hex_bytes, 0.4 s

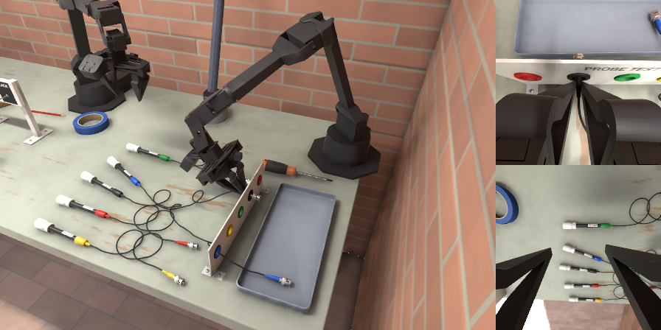R -321 421 829, -4 100 7, 94 6 -35, 66. L -18 570 614, 52 82 -25, -43 0 -90, 7. Camera 628, 0 62 78, 100 0 0

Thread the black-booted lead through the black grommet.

800800800800800800000803800803800800800AB8
